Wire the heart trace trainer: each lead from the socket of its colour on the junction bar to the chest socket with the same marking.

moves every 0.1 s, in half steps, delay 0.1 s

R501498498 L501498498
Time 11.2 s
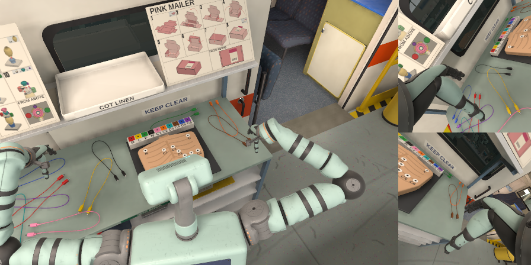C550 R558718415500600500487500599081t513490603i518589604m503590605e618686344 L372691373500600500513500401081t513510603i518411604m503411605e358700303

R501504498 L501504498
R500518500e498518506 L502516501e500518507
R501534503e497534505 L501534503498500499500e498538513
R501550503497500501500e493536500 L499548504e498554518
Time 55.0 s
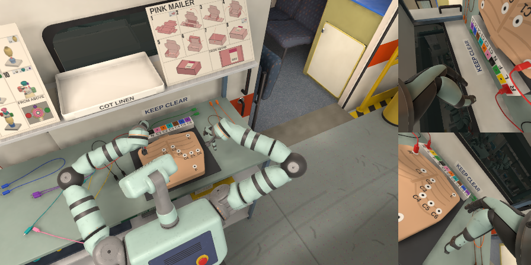C550 R514742435500600500457500590081t513490603i518589604m503590605e587703373 L429730447436562545445503417016t513480604i513441605m505464562e382713370

hold
hold
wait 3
R499494494
hold
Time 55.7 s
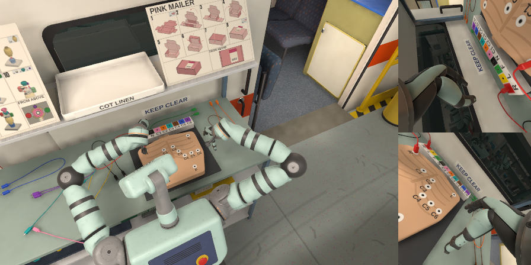C550 R514742435500600500457500590081t513490603i518589604m503590605e587703373 L429728447436562545445504417016t513480604i513440605m505464562e382712370

hold
hold
B500497500
B500486500
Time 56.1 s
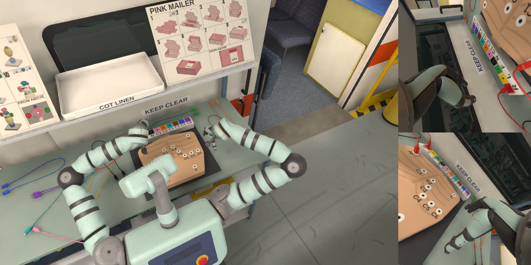C550 R514741435500600500457500590081t513490603i518589604m503590605e587703373 L429728447436562545445504417016t513480604i513440605m505464562e382712370

B500472500
B500459500
B500449500
B500443500
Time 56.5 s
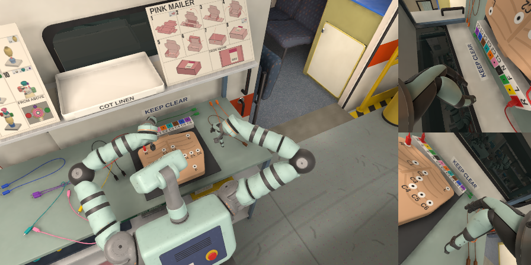C550 R526741440500600500457500590081t513490603i518589604m503590605e597703378 L441728453436562546445504417016t513480604i513440605m505464562e392712375

B500441500
B500443500
B500450500
B500460500
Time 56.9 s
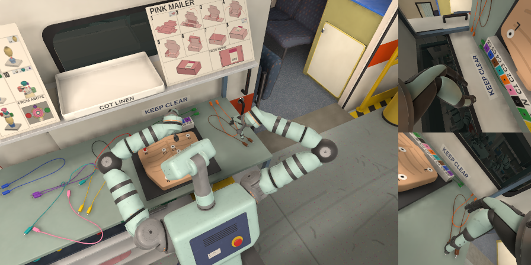C550 R550741452500600500457500590081t513490603i518589604m503590605e620703389 L465728464436562545445503417016t513480604i513440605m505464562e415712386

B500473500
B500487500
hold
hold
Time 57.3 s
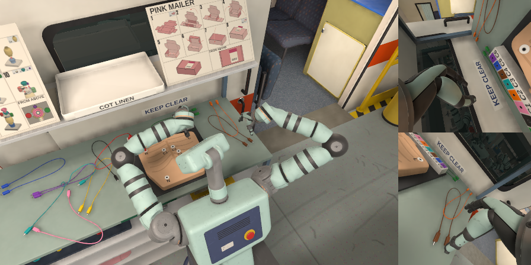C550 R559742456500600500457500590081t513490603i518589604m503590605e631703395 L473728468436562545445503417016t513480604i513440605m505464562e426712391

hold
hold
hold
hold
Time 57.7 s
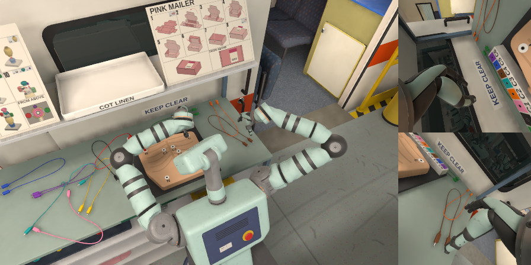C550 R558741456500600500457500590081t513490603i518589604m503590605e631703394 L473728468436562545445503417016t513480604i513440605m505464562e426712391

hold
hold
hold
hold
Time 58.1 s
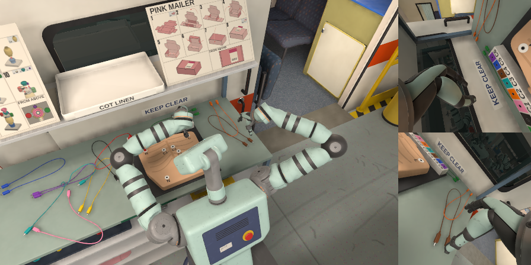C550 R558741456500600500457500590081t513490603i518589604m503590605e631703394 L473728468436562545445504417016t513480604i513440605m505464562e426712391

B499500500
B490500500
B475500500
B462501500
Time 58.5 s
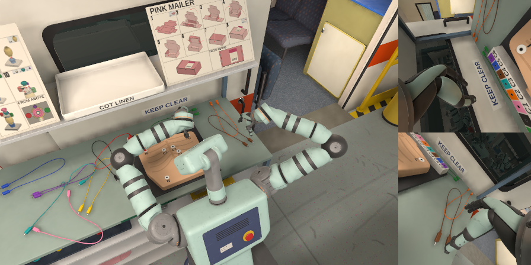C550 R559742454500600499457501590081t513490603i518589604m503590605e632703393 L473729467436562545445503417016t513480604i513440605m505464562e427712389

L507486483 B456501500
B459500500
B470500500
B487500500
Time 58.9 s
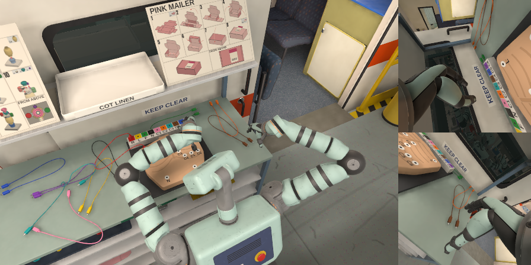C550 R567740435500600501457499590081t513490603i518589604m503590605e639703376 L482727447436561546445504417016t513480604i513440605m505464562e434712374

hold
hold
hold
hold
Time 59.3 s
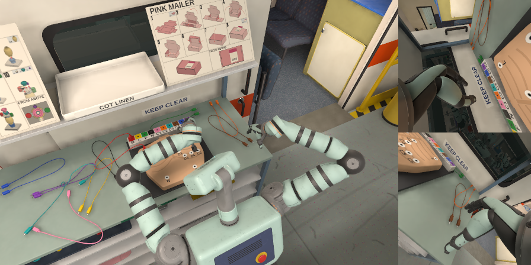C550 R567742437500600499457501590081t513490603i518589604m503590605e640703375 L482729449436562545445503417016t513480604i513440605m505464562e436713371

hold
hold
hold
hold
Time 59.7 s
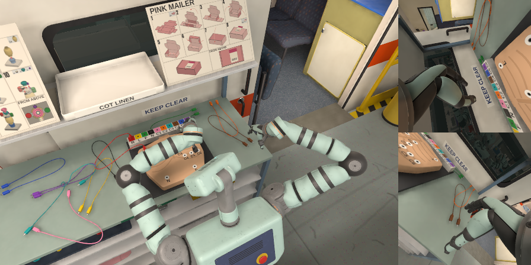C550 R568741435500600500457500590081t513490603i518589604m503590605e641703374 L482728448436562545445504417016t513480604i513440605m505464562e436712371

hold
L487500491499490497500
L469508489496476495500
L447516481493462493500
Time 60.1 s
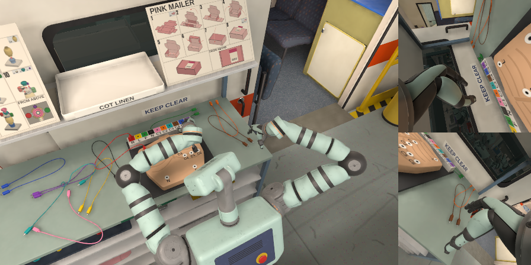C550 R567741435500600500457500590081t513490603i518589604m503590605e641703374 L480729447434563541449504414016t513480604i513440605m505464562e435712371

L427522472492452490500
L411524460493446488500
L401522450493444488500
L397520442495446489500
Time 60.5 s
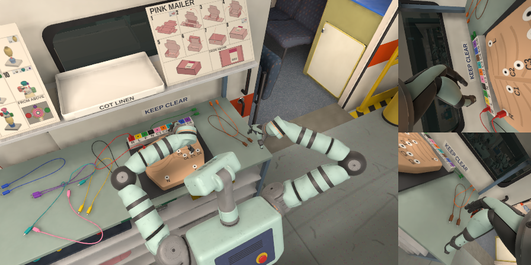C550 R567741436500600500457500590081t513490603i518589604m503590605e641703374 L460735438430571509489501401016t513480604i513440605m505464562e431708365

L394520438496450492500
L394520436497452493500
L393520433499452494500
L396520430499454494500
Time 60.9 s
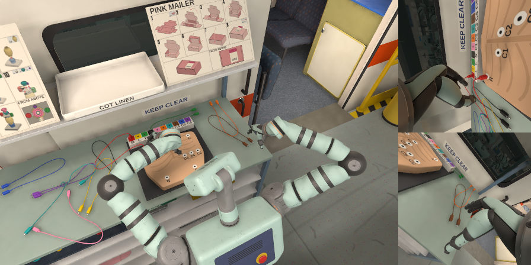C550 R567741435500600500457500590081t513490603i518589604m503590605e641703374 L440740426434574486521500402016t513480604i513440605m505464562e424706357

L397518428499454494500
L398518426499454497500
L398518426499456497500
L399516425501454498500
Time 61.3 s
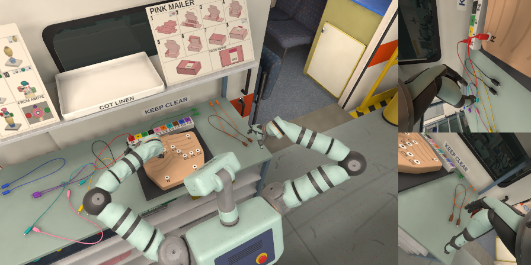C550 R567741435500600500457500590081t513490603i518589604m503590605e641703374 L416745408447576463556498417016t513480604i513440605m505464562e413706340

L398516422501452498500
L401512419500450500500
L403510418500448500500
L412520419499446502500
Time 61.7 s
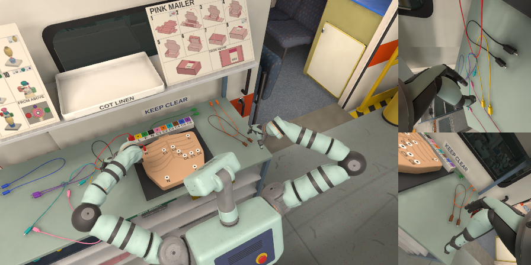C550 R567741435500600500457500590081t513490603i518589604m503590605e641703374 L397749393463577449579498439016t513480604i513440605m505464562e409708331

L422532423501446503500
R501498498 L440546435501456503500
L461556447499466502500
L479544464499478502500
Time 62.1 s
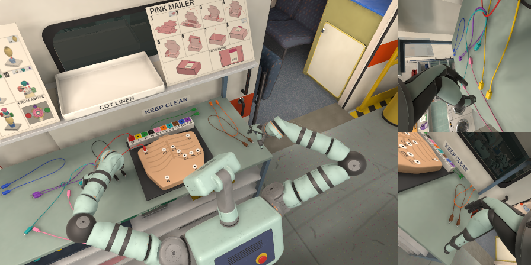C550 R567741435500600500457500590081t513490603i518589604m503590605e641703374 L382757377482577439596499471016t513480604i513440605m505464562e406710323

L491524482499490502500
L500508493
L502500497
hold
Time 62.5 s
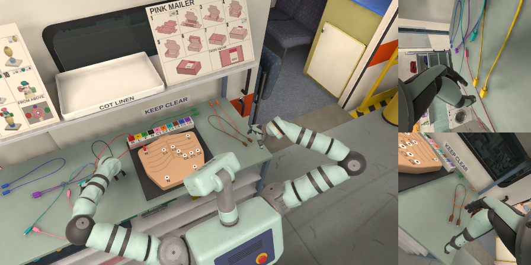C550 R567741435500600500457500590081t513490603i518589604m503590605e641703374 L380763374486576437598500478016t513480604i513440605m505464562e405713322

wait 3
L503496499
hold
L503498499
hold
hold
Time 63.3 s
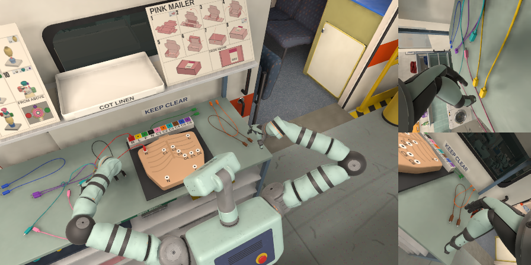C550 R567741435500600500457500590081t513490603i518589604m503590605e641703374 L381763374486576437598500478016t513480604i513440605m505464562e405712322

L500526486
L497554476502500501500
L496548478
L497528483
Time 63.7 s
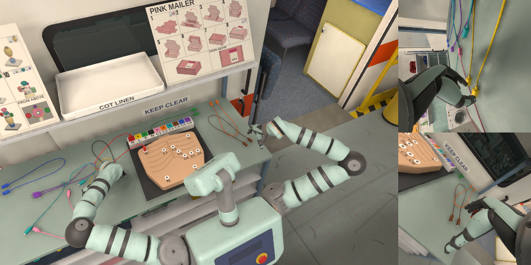C550 R567741435500600500457500590081t513490603i518589604m503590605e641703374 L380771371486577437598500478016t513480604i513440605m505464562e404715321

L501510491
L502500497
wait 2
Lt500498500i500502500
Lt500496500i500504500
Lt500496500
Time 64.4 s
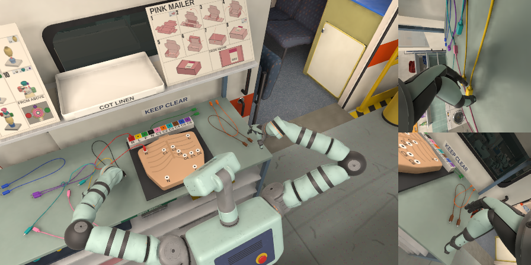C550 R567741435500600500457500590081t513490603i518589604m503590605e641703374 L380773370486577438598500478015t513480604i513441605m505464562e403716320

Lt500496500i500504500
Lt500496500i500504500
Li500504500
Lt500497500i500504500
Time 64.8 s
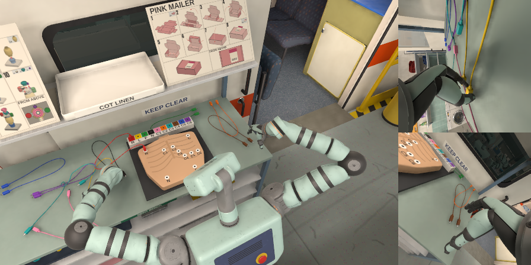C550 R567741435500600500457500590081t513490603i518589604m503590605e641703374 L380773370486577438598500478008t513475604i513445605m505464562e403716320

Lt500497500i500505500
Lt500496500i500505500
Li501505500
Lt500496499i501504499
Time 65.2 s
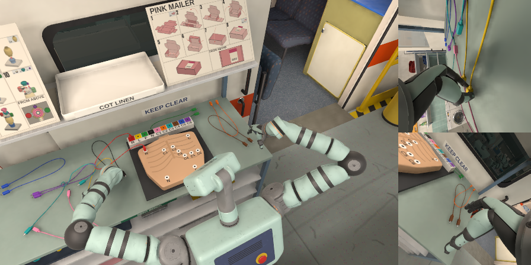C550 R567741435500600500457500590081t513490603i518589604m503590605e641703374 L380773370486577438598500478004t513473604i513449606m505464562e403716320

Lt501488496i502512495m500500498
Lt502480492i503520491m501500497
Lt502479491i504521490
Lt502478491i503522490m500500497
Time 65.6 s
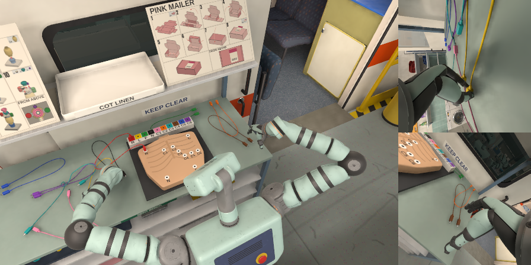C550 R567741435500600500457500590081t513490603i518589604m503590605e641703374 L380773370486577438598500478001t513471604i514451605m505464561e403716320

Lt503479491m500500497
hold
Lt505479491m500500497
hold
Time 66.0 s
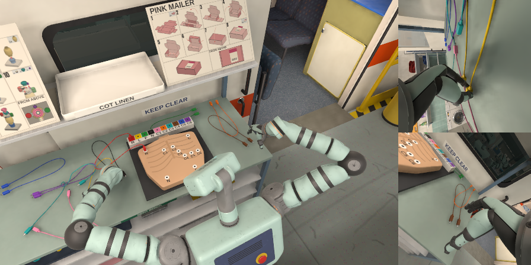C550 R567741435500600500457500590081t513490603i518589604m503590605e640703374 L380773370486577438598500478000t511470604i514451605m505464557e403716320

L501492498
L503472499t505479491m500500498
L505444503504500501500
L511410512513502502500
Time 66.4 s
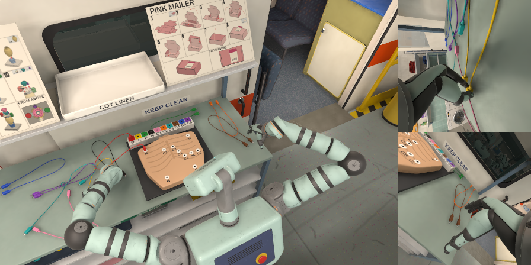C550 R567741435500600500457500590081t513490603i518589604m503590605e641703374 L380771370486577438598500478000t512470604i514451605m505464555e404716319

L519386525521504502500m500499498
L534388542529506500500
L550404558536508497500
L566428574538510497500
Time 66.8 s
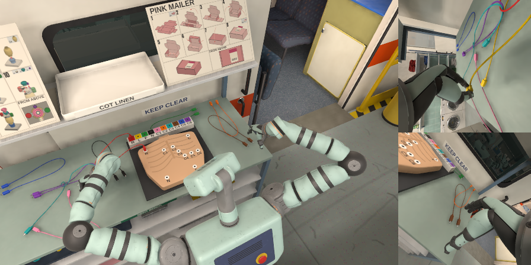C550 R567741435500600500457500590081t513490603i518589604m503590605e641703374 L384750376484586451597504475001t513470604i514451605m505463553e406709317

L576450580539510495500
L584470583539512492500
L586482584537512491500
L588490584534512489500
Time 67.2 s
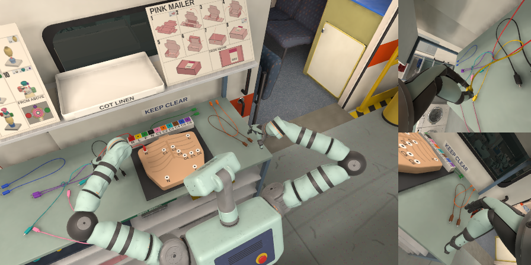C550 R567741435500600500457500590081t513490603i518589604m503590605e640703374 L400739395484596479595509470001t513470604i514451605m505462553e410704324

L591496583531512487500
L592498581531514487500
L592500579530514484500
L593500577528514483500
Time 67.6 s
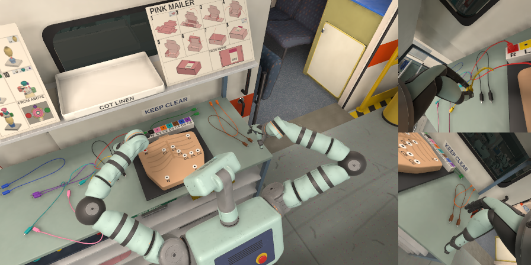C550 R567741435500600500457500590081t513490603i518589604m503590605e640703374 L420738414492600503592509463001t513470604i514451605m505462553e415701335

L594500578528516483500
L596500576529516481500
L594502575528516480500
L595504574527518477500
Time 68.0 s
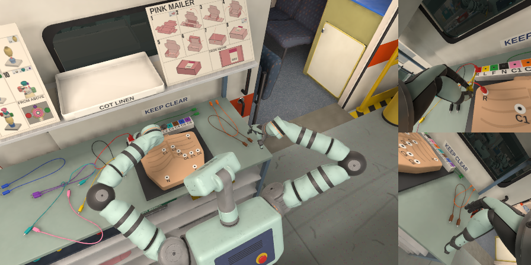C550 R567741435500600500457500590081t513490603i518589604m503590605e641703374 L443738435508596526588505453001t513470604i514451605m505462553e422702350

L597504570527520475500
L600508567528522473500
L599510564530524470500t505479491
L596516558531526465500
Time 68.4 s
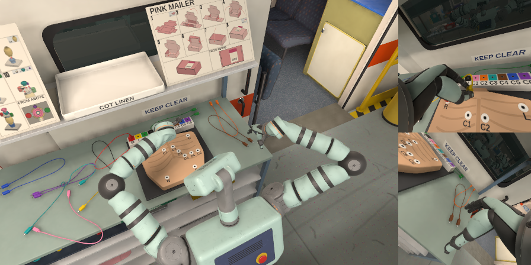C550 R567741435500600500457500590081t513490603i518589604m503590605e641703374 L463738449527588539582500443001t513470604i514451605m505462553e425706358

L590524549528528461500
L568544531524524468500
L542560516516518477500
L521552505510510485500t500479491
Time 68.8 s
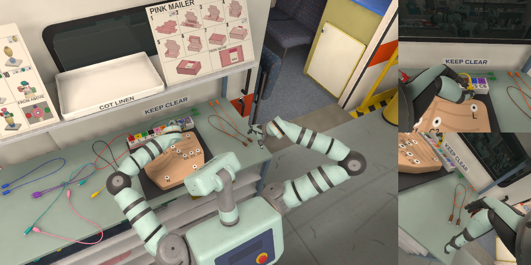C550 R567741436500600500457500590081t513490603i518589604m503590605e641703374 L484746461557568547568494427001t517470604i514451605m505463553e426722367

L507532500504504493500
L502514497t499478491
hold
hold
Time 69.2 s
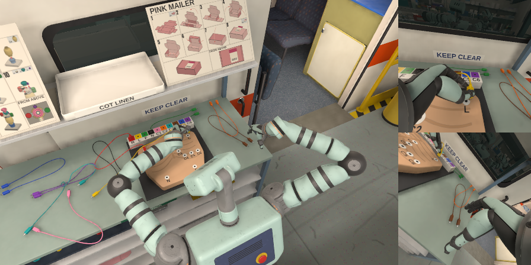C550 R567741435500600500457500590081t513490603i518589604m503590605e641703374 L486752462561563547565493425001t517470604i514451605m505463553e425725368

hold
hold
hold
L497496498
hold
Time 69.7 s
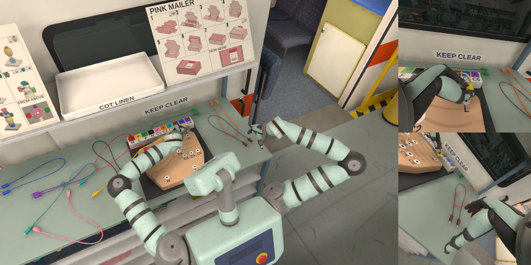C550 R567741436500600500457500590081t513490603i518589604m503590605e641703374 L486752462561564547565493425001t516470604i514451605m505463553e425726368

hold
hold
L497502493510500509500
L496506492519500518500
L499504494515500513500
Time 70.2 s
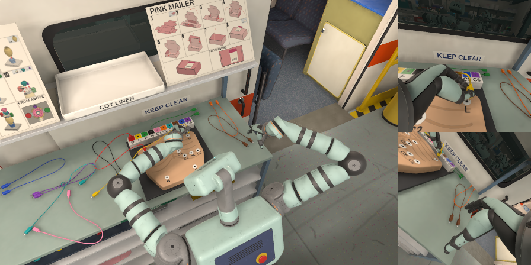C550 R567741436500600500457500590081t513490603i518589604m503590605e641703374 L486752461559564549566497425001t516470604i514451605m505463553e424726368

hold
L499496497
hold
hold
L499504497509500508500
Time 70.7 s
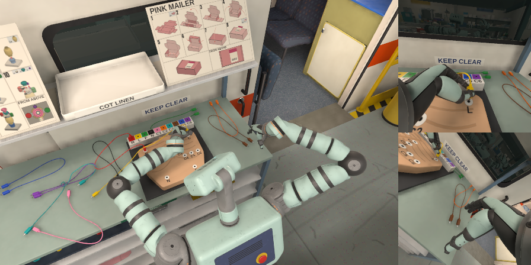C550 R567741435500600500457500590081t513490603i518589604m503590605e641703374 L485753461556564553566506425001t516470604i514451605m505463553e424728367

L499510497516500516500
L501510496512500511500e499510502
L501508496
L499506497
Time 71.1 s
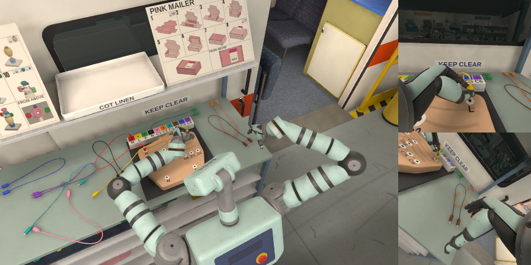C550 R567741436500600500457500590081t513490603i518589604m503590605e641703374 L485755461551563558565516426001t516470604i514451605m505463553e423729368

L499506497
hold
hold
hold
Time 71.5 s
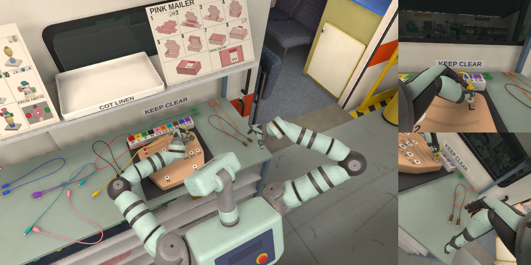C550 R567741435500600500457500590081t513490603i518589604m503590605e641703374 L485757461551563558565517426001t517470604i514451605m505463553e423730368

L500502500t500469483i506532481
L502502501t502464478i508537475
L503504499t502463477i508537474
L501508498
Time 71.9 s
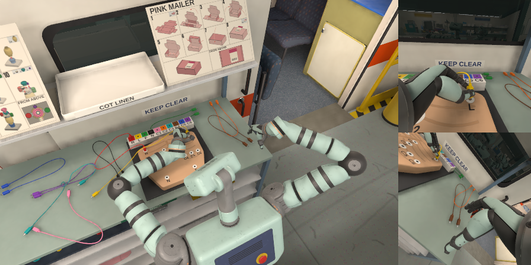C550 R567741435500600500457500590081t513490603i518589604m503590605e641703374 L485757461551563558565517426000t517469604i514451605m505463553e423730368

L502510497t501464478
L502510497
L502512497
L502514497
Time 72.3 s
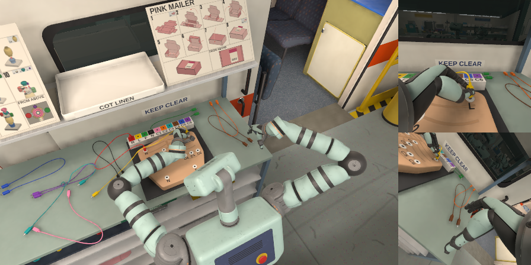C550 R567741435500600500457500590081t513490603i518589604m503590605e641703374 L485757461551563559565517426000t518468603i513450605m505463553e423731368

L504512498t498467479
hold
hold
L507504497t496469481i509540473
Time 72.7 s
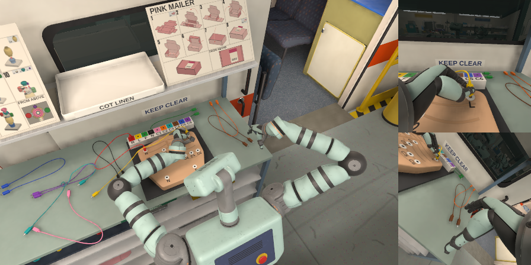C550 R567741435500600500457500590081t513490603i518589604m503590605e640703374 L485758461551563559565517426000t521465603i513449606m505463553e423732368

L507502497
L507502497
hold
L505502496t495470481i509541472
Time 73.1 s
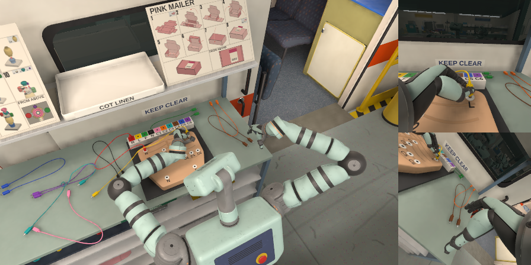C550 R567741435500600500457500590081t513490603i518589604m503590605e640703374 L485758461550563559565517426000t520465603i513448606m505463553e423731368

hold
hold
Lt495472484i509539474
Lt493479489i507534481
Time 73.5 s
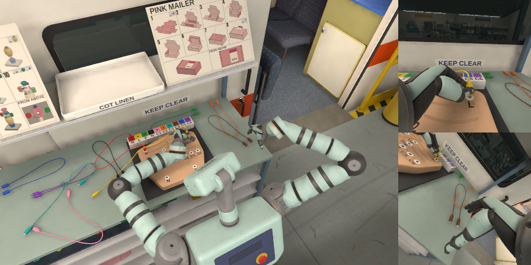C550 R567741435500600500457500590081t513490603i518589604m503590605e641703374 L486758461550563559565517426000t519465603i513448606m505463553e423731368

Lt492483492i506531485
Lt491485493i505527487
Lt492486494i505525489
Lt493486494i504522490
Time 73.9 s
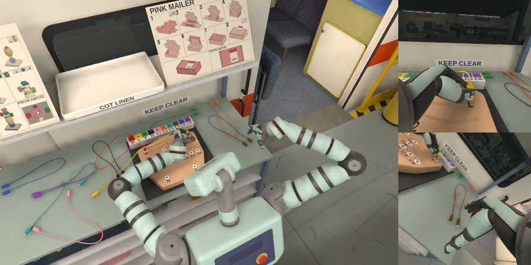C550 R567741435500600500457500590081t513490603i518589604m503590605e641703374 L486758460551563559565517426000t516469604i513450606m505463552e423731368

Lt494486495i504521491
Lt494487495i503520492
Lt495487495i504519492
Lt501485495i502515494
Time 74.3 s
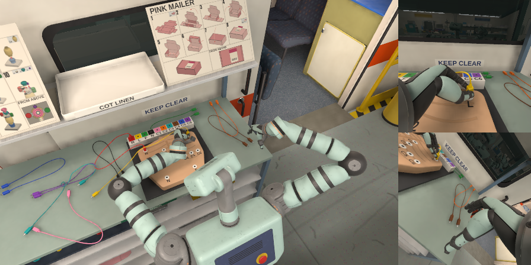C550 R567741435500600500457500590081t513490603i518589604m503590605e641703374 L486758461551563559565517426002t514471604i514451605m505463552e423731368

hold
hold
L498504499
L497504501t503475489i504524488m500500501
